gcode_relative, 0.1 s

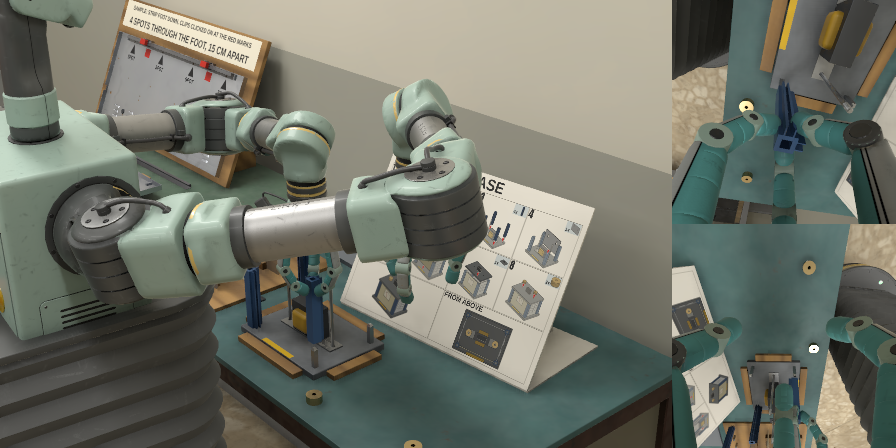R 457 -227 246, 1 1 -100, -91 41 0, 78, tips 0 -47 147, 41 23 147, -40 23 147. L 409 -15 158, 1 0 -100, 63 77 1, 12, tips 0 15 145, 10 -6 145, -13 -7 145. Base. Camera -308 -1259 909, 48 78 -41, 84 -53 -3

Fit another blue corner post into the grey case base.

T1 G91 G1 X0.0 Y0.0 Z0.0 A0.0 B0.0 C0.0 S78.2
T2 G91 G1 X-0.6 Y-0.7 Z-2.0 A0.2 B-0.3 C0.2 S22.1
